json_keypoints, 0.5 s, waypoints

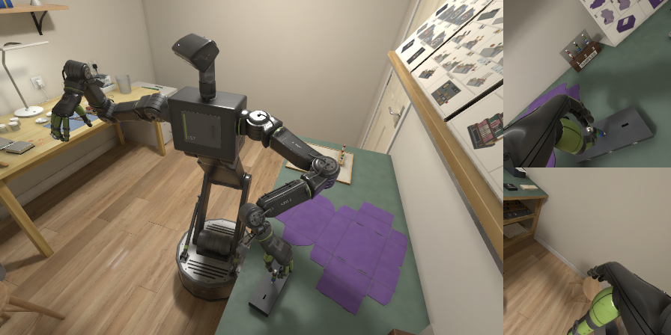R 256 -441 341, 0 0 -100, 100 0 0, 96, tips 15 -12 123, 21 106 124, 4 106 125, -13 107 122, -28 104 102. L 454 395 95, 1 0 -100, -15 -99 0, 18, tips 15 -30 125, 24 -63 125, 6 -63 126, -10 -41 64, -21 -39 59. Base. Camera 904 384 835, -78 -16 -60, -25 97 6
{"right": {"points": [256.7, -440.8, 461.4, 198.5, -440.6, 341.5, 314.5, -440.7, 341.3], "thumb": [14.9, -12.0, 123.1], "index": [21.1, 105.7, 124.2], "middle": [3.9, 106.3, 125.3], "ring": [-12.5, 106.7, 121.6], "little": [-28.2, 104.4, 102.2]}, "left": {"points": [452.4, 395.0, 215.3, 450.7, 376.2, 95.2, 456.6, 414.0, 95.3], "thumb": [14.8, -30.1, 124.7], "index": [23.7, -63.4, 125.5], "middle": [6.3, -63.4, 125.6], "ring": [-9.8, -41.0, 64.4], "little": [-21.2, -39.1, 59.2]}, "base": [0.0, 0.0, 0.000]}

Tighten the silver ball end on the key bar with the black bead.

{"right": {"points": [256.2, -440.6, 461.8, 198.0, -440.4, 341.9, 314.0, -440.5, 341.8]}, "left": {"points": [452.6, 393.1, 217.3, 454.1, 375.2, 97.1, 452.5, 413.7, 97.5], "thumb": [14.8, -29.7, 124.8], "index": [23.7, -63.0, 125.6], "middle": [6.3, -63.7, 125.7], "ring": [-9.8, -40.0, 65.9], "little": [-21.3, -39.1, 58.8]}, "base": [-0.2, 0.1, 0.000]}
